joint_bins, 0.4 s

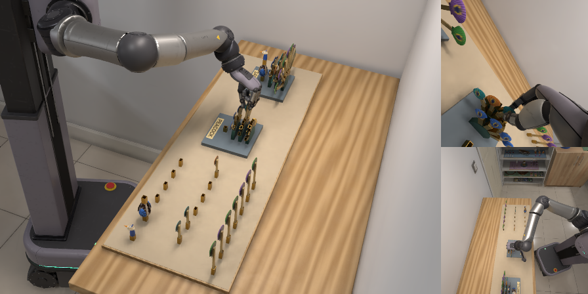R joints 109 42 63 101 -119 -77 84, 559 -174 124, -6 -16 -98, 92 -39 0, 0, tips 13 32 105, 14 49 105, 6 37 53, -9 33 50. Torso joints 766. Base. Camera 447 -1345 1015, 3 74 -67, 100 1 6

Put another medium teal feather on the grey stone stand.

128 128 128 128 129 128 128 22 128 120 129 127 135 129 128 128 129 128 128 128 128 128 128 128
